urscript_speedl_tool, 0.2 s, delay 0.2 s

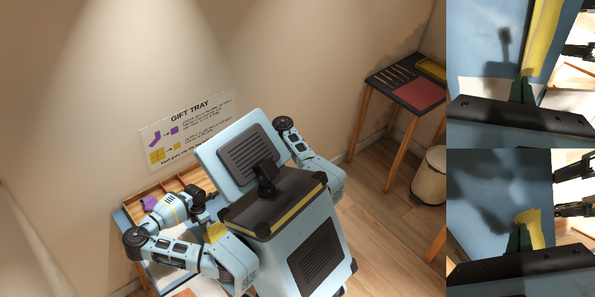R 48 1555 1087, 13 98 -18, 55 -22 -81, 2. L -127 1555 969, 12 98 -18, 55 -22 -81, 2. Base. Camera 1623, -2 73 68, 100 3 0

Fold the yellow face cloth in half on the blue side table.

speedl(in_tool([0.004, -0.165, 0.071, 0.31, 0.02, 0.00]), a=5) # right
rq_move(245) # right
speedl(in_tool([-0.001, -0.164, 0.066, 0.32, 0.00, 0.00]), a=5) # left
rq_move(244) # left
set_base([0.000, 0.000, 0.00])
